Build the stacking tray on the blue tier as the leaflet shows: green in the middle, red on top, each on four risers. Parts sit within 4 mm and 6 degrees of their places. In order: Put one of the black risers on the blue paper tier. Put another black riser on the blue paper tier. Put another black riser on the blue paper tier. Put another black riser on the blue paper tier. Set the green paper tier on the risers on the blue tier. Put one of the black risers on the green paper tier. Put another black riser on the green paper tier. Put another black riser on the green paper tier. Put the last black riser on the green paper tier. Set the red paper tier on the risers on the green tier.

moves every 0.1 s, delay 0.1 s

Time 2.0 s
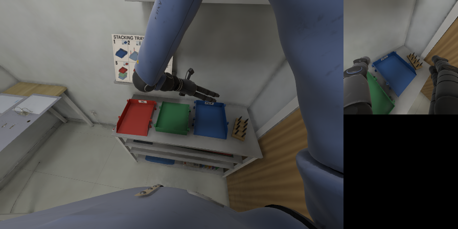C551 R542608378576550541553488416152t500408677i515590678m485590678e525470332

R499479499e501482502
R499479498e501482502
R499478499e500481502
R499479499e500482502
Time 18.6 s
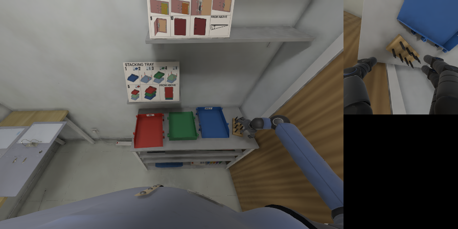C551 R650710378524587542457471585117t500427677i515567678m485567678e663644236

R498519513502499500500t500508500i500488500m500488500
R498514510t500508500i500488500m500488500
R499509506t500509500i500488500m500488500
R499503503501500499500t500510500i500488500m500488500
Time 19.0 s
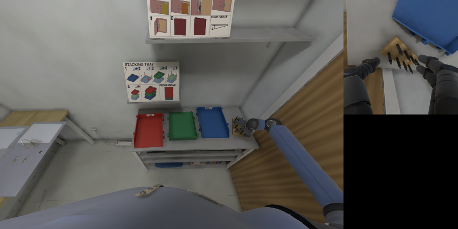C551 R650719384524587543456470585093t500436677i515552678m485552678e660647238

Rt500510500i500488500m500488500
Rt500510500i500488500m500488500
Rt500511500i500488500m500488500
Rt500512500i500488500m500488500
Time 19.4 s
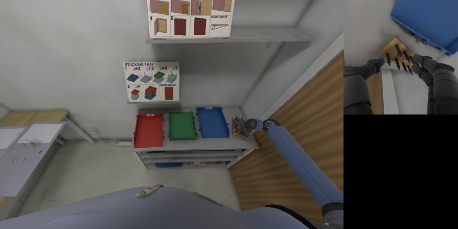C551 R650720385525587543456470585067t500448677i515538678m485538678e660647238

Rt500512500i500488500m500488500
Rt500512500i500495500m500495500
Rt500512500i500495500m500495500
Rt500512500
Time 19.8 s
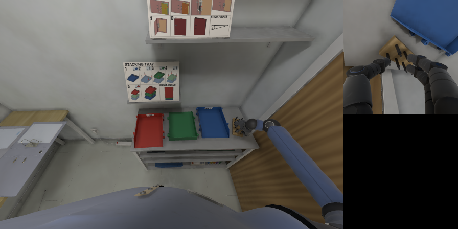C551 R650720385525587543456470585040t500462677i515525678m485525678e660647238

Rt500502499
Rt500508497i500492498m500492498
R499500500t500502500i500499500m500499500
R501507501t500510498i500494498m500494498
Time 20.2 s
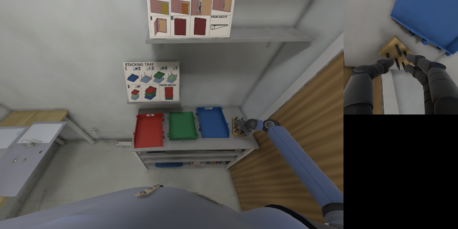C551 R650720385525587544456470585028t500471676i515521678m485521678e660647238

R502514503t500499502i500504501m500504501
R501518503t500501500i500501500m500501500
R501519503t500498501i500504501m500504501
R501515502
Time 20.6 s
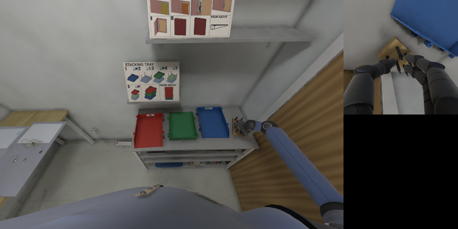C551 R651727386525587543456470585022t500476676i515520677m485520677e659648238

R500510501t500500501
R499504500
hold
hold
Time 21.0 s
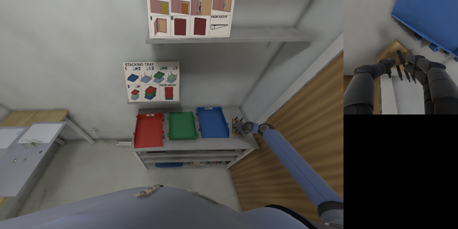C551 R652732387525587543456470585024t500476677i515522678m485522678e658649239

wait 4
Rt500506500i500496500m500496500
hold
Rt500506500i500496500m500496500
Rt500506500i500496500m500496500
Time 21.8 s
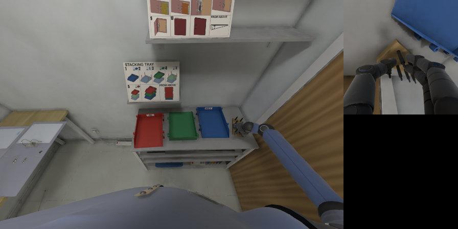C551 R652732387525587543456470585017t500480677i515520678m485520678e658649239

Rt500506500i500496500m500496500
Rt500506500i500496500m500496500
Rt500506500i500496500m500496500
Rt500501499i500501500m500496500
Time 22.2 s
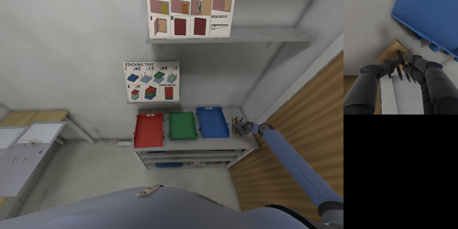C551 R652732387525587543456470585006t500487677i515516678m485515678e658649239

R499496500m500495500
R499492500t500499499i500500499m500495500
R499487499i500499500m500495500
R499482499t500502499i500498499m500499499
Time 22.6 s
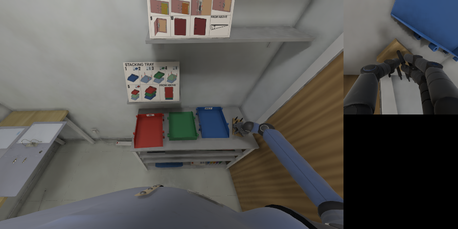C551 R652731387525587544456470585004t500487676i515517678m485510678e658649239

R499480499t500507497i500495498m500498498
R499480500t500511496i500491497m500495497
R499484500t500510496i500491497
hold
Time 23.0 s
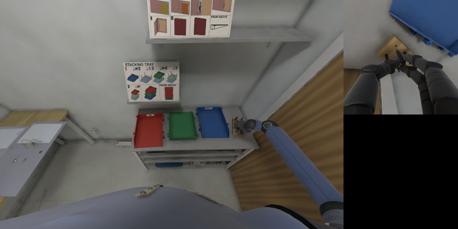C551 R652723388525586544456470584000t500490675i515516678m485507676e659648239

R499497499i500489497m500497499
Ri500489496
hold
R494496503500499500500t500508497
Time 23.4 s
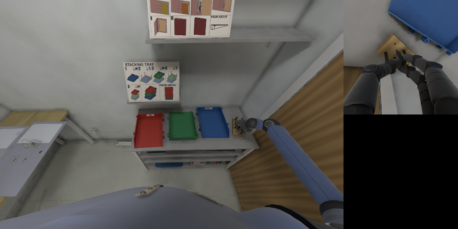C551 R652721388525587544456470585000t500491675i515516678m485504675e659648239

R485490510
R475484518500498501500
R467479525501496501500
R463479529501496501500
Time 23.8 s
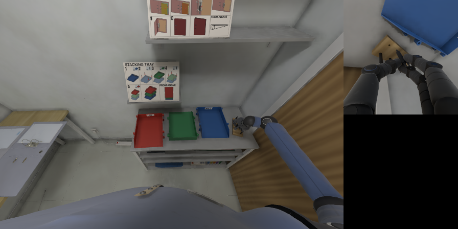C551 R646718392523587544455469584000t500490676i515516678m485504676e656650245

R460482531500496501500
R459486531500496502500
R460490531501496502500
R459494532501495501500
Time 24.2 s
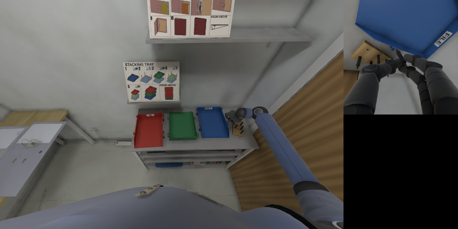C551 R630711405518587546450468580000t500490676i515516678m485504676e648654259

R458498532501495501500
R458500531501496501500
R458500531501496501500
R458500531502495502500
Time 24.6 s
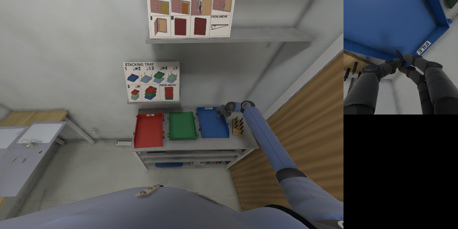C551 R612711420514587548445466576000t500490676i515516678m485504676e638657273

R459501530501495502500
R459501531501496501500
R458501532502496501500
R459501531502495501500
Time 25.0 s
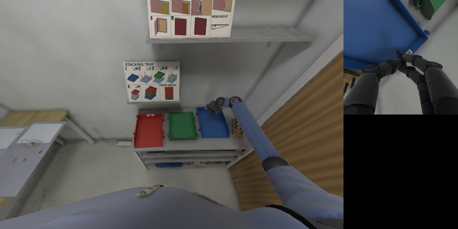C551 R593712435508586550441464572000t500490676i515516678m485504676e628658287

R458500531502495502500
R462502528501496502500
R469504523501497501500
R478504516
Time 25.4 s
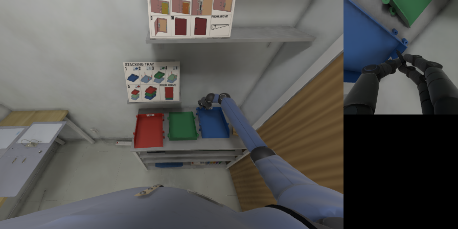C551 R576714448503586551437462568000t500490676i515516678m485504676e617656299

R488505507501499501500
R494503502501499501500
R498501500501499500500
hold
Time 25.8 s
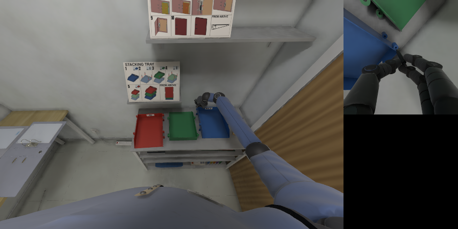C551 R570716453501586552436461566000t500490676i515516678m485504676e614655303

R499498499
hold
hold
hold
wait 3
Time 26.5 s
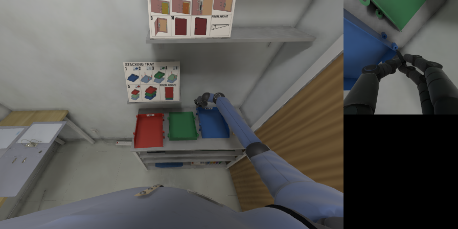C551 R570716453501585552436461566000t500490676i515516678m485504676e614655303

R499502499
R498506499
R498505499e502497503
R499502499
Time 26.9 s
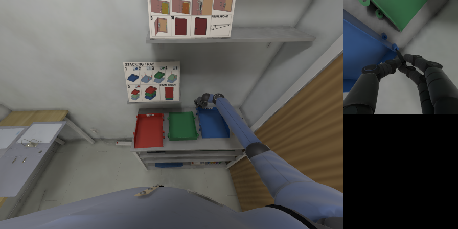C551 R569719453501585552436461566000t500490676i515516678m485504676e614655303

R500502499
R499503499
R499503499
R499502499i500488496m500497499
